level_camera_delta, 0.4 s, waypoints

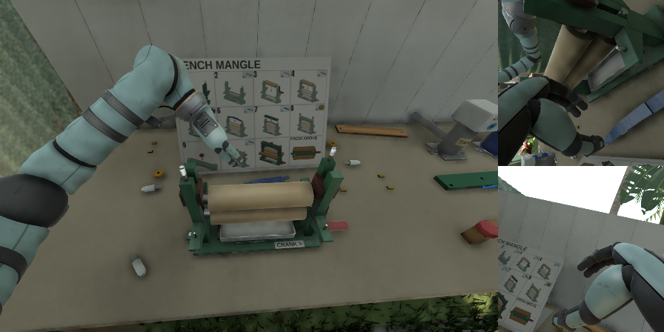R 401 133 218, -65 62 44, -3 -60 80, 62, tips 13 2 104, 17 77 106, 3 76 105. L -40 288 328, 37 87 32, -60 -4 80, 39, tips 13 -14 104, 18 -65 105, 3 -65 105. Base. Camera 426, 1 70 71, 100 -2 0

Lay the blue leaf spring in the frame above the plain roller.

R500501501500500500499t500500500i500501500m500500500 L548619512490530509499t500500500i500500500m500499500 B500500500
